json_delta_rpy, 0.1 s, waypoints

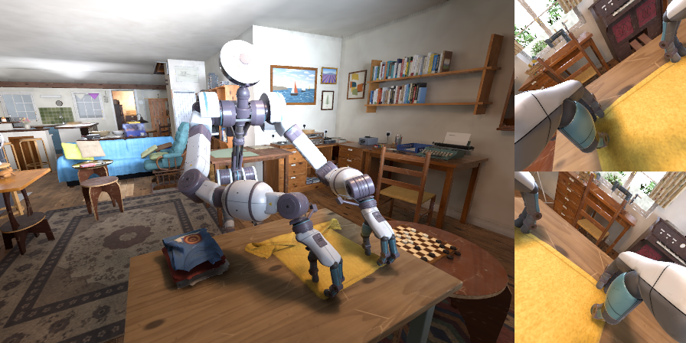R 890 31 788, 0 0 -100, 95 31 0, 36, tips 22 30 153, 30 86 155, 6 86 154. L 837 280 788, 0 0 -100, -99 -11 0, 35, tips 21 -30 153, 30 -86 155, 6 -86 154. Base. Camera 1388 -336 1308, -92 30 -27, 31 95 -2

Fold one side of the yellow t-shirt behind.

{"right": {"position": {"x": 0.6, "y": 0.2, "z": -1.7}, "rotation": {"roll": 0.3, "pitch": -0.4, "yaw": 0.4}, "grip": 0.15, "thumb": {"thumb_x": 1.0, "thumb_y": 15.0, "thumb_z": -3.0}, "index": {"index_x": 0.0, "index_y": -9.0, "index_z": -2.0}, "middle": {"middle_x": 0.0, "middle_y": -4.0, "middle_z": -1.0}}, "left": {"position": {"x": 0.9, "y": 0.2, "z": -1.5}, "rotation": {"roll": -0.1, "pitch": 0.2, "yaw": 0.0}, "grip": 0.18, "thumb": {"thumb_x": 1.0, "thumb_y": -12.0, "thumb_z": -2.0}, "index": {"index_x": 0.0, "index_y": 7.0, "index_z": -1.0}, "middle": {"middle_x": 0.0, "middle_y": 4.0, "middle_z": -1.0}}, "base": {"forward": 0.5, "left": 0.0, "turn_left": 0.0}}
